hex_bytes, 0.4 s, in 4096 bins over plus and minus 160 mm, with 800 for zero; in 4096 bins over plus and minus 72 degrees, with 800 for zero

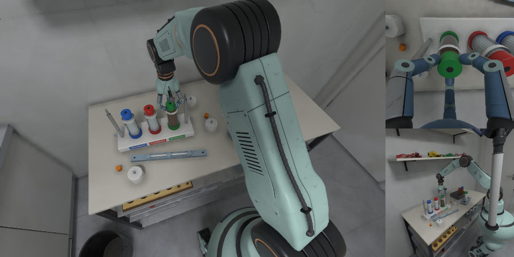R -98 553 515, 0 100 0, -97 0 25, 37, tips 0 -26 146, 23 13 146, -22 13 147. Base. Head -19 55. Camera 747, 0 82 57, 100 0 0

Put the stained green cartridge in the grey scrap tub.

8007FF64F800800800D85800800800800800800800800800800800800800800
